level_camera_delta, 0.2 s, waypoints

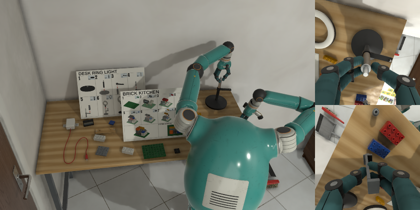R 550 1307 1333, -16 98 13, -69 -2 -73, 0, tips 0 -8 145, 12 8 146, -12 8 146. L 449 1213 1622, 0 100 -1, 95 1 30, 13, tips 0 15 146, 12 -15 147, -12 -15 147. Base. Camera 1416, 2 67 75, 100 -3 0

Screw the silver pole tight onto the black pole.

R500500500t500525486i500475486m500476486 L500500501500480500487t500497500i500504500m500503500 B500500500
